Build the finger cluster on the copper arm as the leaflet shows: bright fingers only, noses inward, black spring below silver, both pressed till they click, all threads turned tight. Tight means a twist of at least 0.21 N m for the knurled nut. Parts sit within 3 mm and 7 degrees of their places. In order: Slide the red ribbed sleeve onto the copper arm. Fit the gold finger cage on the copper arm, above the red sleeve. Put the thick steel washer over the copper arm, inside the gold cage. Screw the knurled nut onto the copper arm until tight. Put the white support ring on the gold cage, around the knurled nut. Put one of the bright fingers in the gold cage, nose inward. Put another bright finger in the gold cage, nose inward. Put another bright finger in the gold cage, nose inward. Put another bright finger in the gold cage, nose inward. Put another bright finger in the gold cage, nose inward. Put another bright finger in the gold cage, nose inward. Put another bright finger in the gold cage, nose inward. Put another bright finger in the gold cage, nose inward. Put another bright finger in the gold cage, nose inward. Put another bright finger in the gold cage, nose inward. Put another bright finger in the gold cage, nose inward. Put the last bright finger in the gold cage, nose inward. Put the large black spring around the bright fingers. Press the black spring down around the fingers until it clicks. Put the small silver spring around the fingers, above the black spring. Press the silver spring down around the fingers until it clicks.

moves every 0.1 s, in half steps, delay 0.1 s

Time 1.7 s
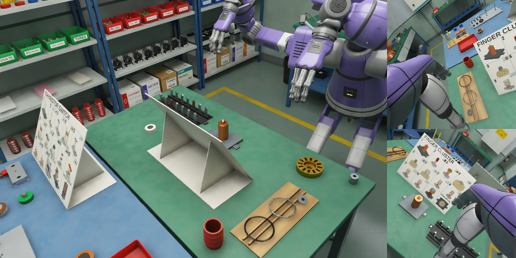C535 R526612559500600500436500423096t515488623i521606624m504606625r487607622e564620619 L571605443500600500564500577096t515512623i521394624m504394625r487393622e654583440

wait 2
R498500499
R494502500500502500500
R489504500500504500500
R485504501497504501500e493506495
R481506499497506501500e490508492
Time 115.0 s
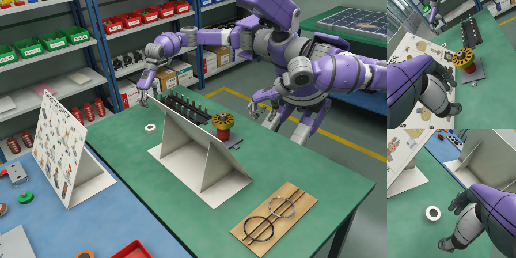C535 R438671543500600501449501414060t515509625i524585625m506584625r490540566e484626629 L555646468500600499594500467033t515478624i524429625m506429625r490460566e650611459

R491580434499498502500 L572498424500412500500e582542534
R492562455 L564498434501428498500
R494546475 L551498447501448498500
R496528488 L529498471500470500500
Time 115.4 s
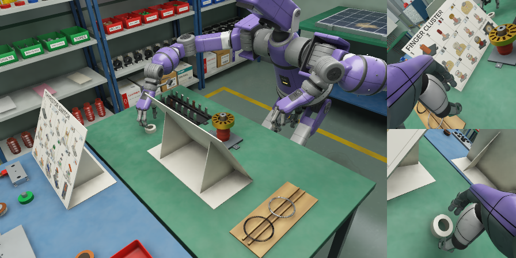C535 R436685533500600501450501413060t515509625i524585625m506584625r490540566e482631620 L568646455500600500598500517033t515478624i524429625m506429625r490460566e662617465

L510500492
hold
hold
hold
hold
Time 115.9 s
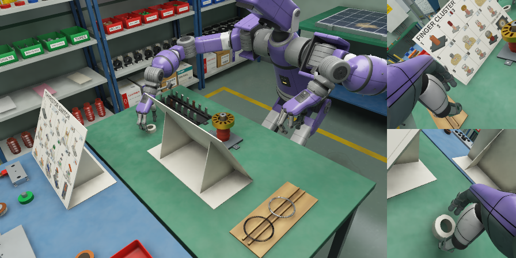C535 R436687532500600500450500413060t515509625i524585625m506584625r490540566e482632619 L570646452500600500597500526033t515478624i524429625m506429625r490460566e665619467

hold
L500502500
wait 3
R501508498
R501516498
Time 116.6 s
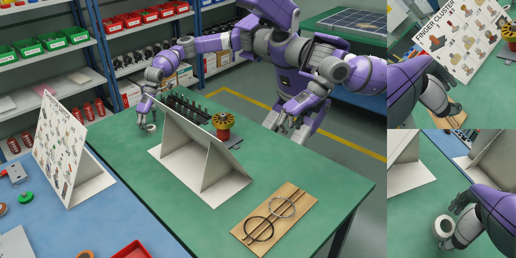C535 R436687532500600500450500413060t515509625i524585625m506584625r490540566e482632619 L570646452500600500597500525033t515478624i524429625m506429625r490460566e665619467

R501520498
R500516500
R502512501
hold
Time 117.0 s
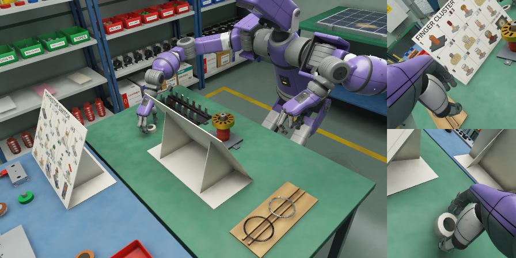C535 R436691531500600500450500414060t515509625i524585625m506584625r490540566e482634618 L570646452500600500597500525033t515478624i524429625m506429625r490460566e665619467

R500504500
hold
R501500498
hold
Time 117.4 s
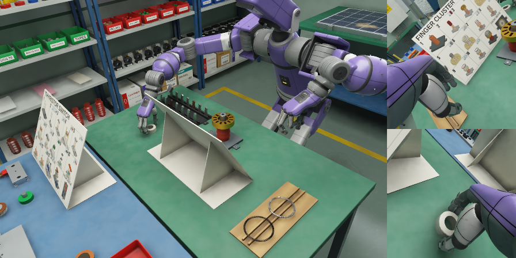C535 R436692532500600500450500413060t515509625i524585625m506584625r490540566e482634618 L570646452500600500597500525033t515478624i524429625m506429625r490460566e665619467

Rt500502500i500497500m500497500
Rt500504500i500495500m500495500
R500502500i500495500m500495500
Rt500504500i500495500m500495500
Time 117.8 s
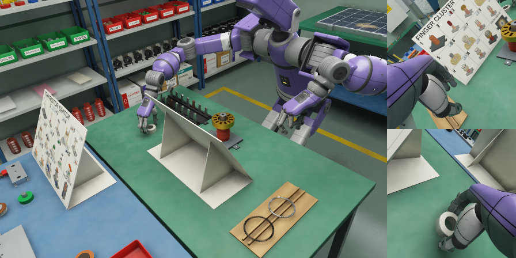C535 R436692531500600500450500413057t515511625i524582625m506582625r490540566e482634618 L570646452500600500597500525033t515478624i524429625m506429625r490460566e665619467

Rt500504500i500495500m500495500
Rt500504500i500495500m500495500
Rt500504500i500495500m500495500
Rt500504500i500495500m500495500
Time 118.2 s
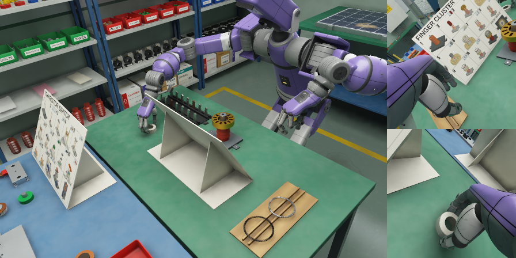C535 R436692531500600500450500413046t515515625i524576625m506576625r490540566e482634618 L570646452500600500597500525033t515478624i524429625m506429625r490460566e665619467

Ri500498499m500498499
Rt500512498i499496499m500496498r500500498
Rt501521495i499492498m500492497r500500497
Rt502523495i499491498m500491497
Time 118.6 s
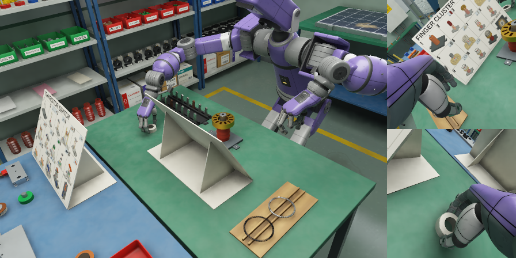C535 R436692531500600500450500413043t515516625i524574625m506574625r490540566e482634618 L570646452500600500597500525033t515478624i524429625m506429625r490460566e665619467

Rt502522495i499488498m500488497r500500497
R503494499r500500497
R512462500
R526430504r500501497
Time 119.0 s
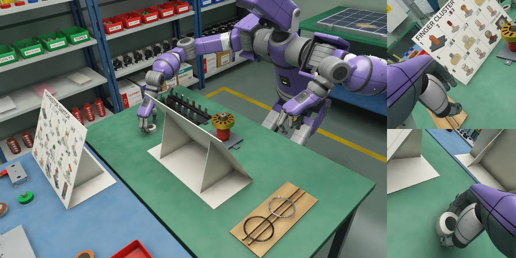C535 R437692531500600500450500413041t515518624i524574625m506574625r490540562e482634618 L570646452500600500597500525033t515478624i524429625m506429625r490460566e665619467

R559422510
R590432513
R608446512r500501497
R615456512
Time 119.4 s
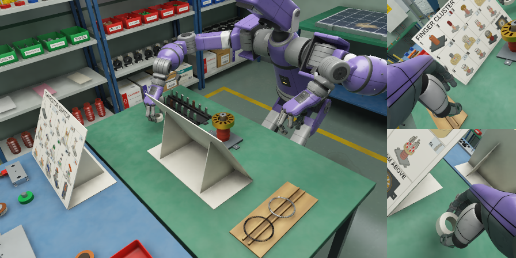C535 R452675534499600500450499414041t515518624i524574625m506574625r490541559e484628628 L570646452500600500597500525033t515478624i524429625m506429625r490460566e665619467

R616462505
R618462495e500482504
R616462479e491480476
R612460463
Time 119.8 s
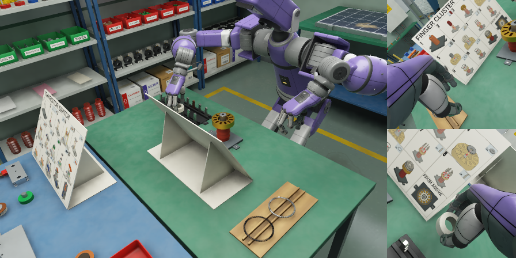C535 R477666534499600500450499414041t515518624i524574625m506574625r490542556e484624629 L570646452500600500597500525033t515478624i524429625m506429625r490460566e665619467

R604462449
R602462436
R593464428e486476384
R586470424e497474379
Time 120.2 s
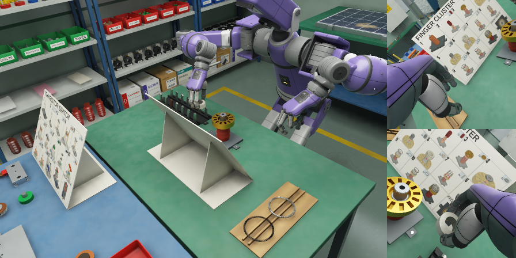C535 R498659524499600500450500414041t515518624i524574625m506574625r490542556e481622615 L570646452500600500597500526033t515478624i524429625m506429625r490460566e665619467

R578478430e506476391
R563490443
R543510461 L499500502
R525524478
